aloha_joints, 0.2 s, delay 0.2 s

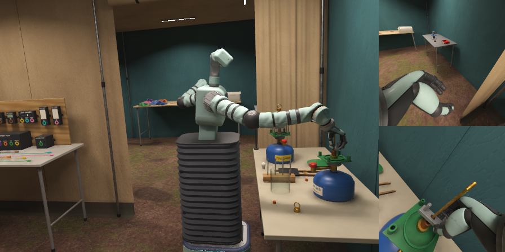R joints 55 58 -26 55 99 -75 8, 634 -435 247, -2 12 -99, 98 19 1, 13, tips 12 28 104, 17 54 105, 3 54 105. L joints -67 23 93 115 124 -86 74, -2 621 388, 65 -19 -74, -8 -98 19, 30, tips 13 -18 104, 18 -61 105, 3 -60 105. Torso joints 262. Base. Camera 244 -1858 638, -20 96 -18, 98 19 -7
[-1.164, 0.409, 1.615, 2.010, 2.158, -1.498, 1.289, 0.37, 0.013, -0.018, 0.104, 0.018, -0.061, 0.105, 0.003, -0.060, 0.105, 0.967, 1.019, -0.454, 0.963, 1.734, -1.304, 0.135, 0.16, 0.012, 0.028, 0.104, 0.017, 0.054, 0.105, 0.003, 0.054, 0.105, 0.262, 0.000, 0.000, 0.000]

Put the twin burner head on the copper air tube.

[-1.164, 0.409, 1.615, 2.010, 2.158, -1.498, 1.289, 0.38, 0.013, -0.018, 0.104, 0.018, -0.060, 0.105, 0.003, -0.061, 0.105, 0.955, 1.012, -0.453, 0.961, 1.726, -1.287, 0.123, 0.00, 0.013, 0.041, 0.100, 0.017, 0.047, 0.103, 0.004, 0.050, 0.104, 0.262, 0.000, 0.000, -0.001]
